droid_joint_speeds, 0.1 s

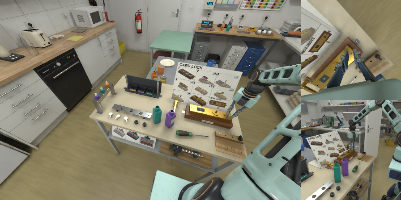R joints 38 45 25 86 -22 54 -155, 556 -204 92, 0 0 -100, -52 -86 0, 19. Torso joints 405. Base. Camera -4 159 681, 65 20 -73, 30 -95 0

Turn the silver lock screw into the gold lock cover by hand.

[0.00, 0.00, 0.00, 0.00, 0.00, 0.00, 0.00, 0.86, 0.000, 0.000, 0.000, 0.00]
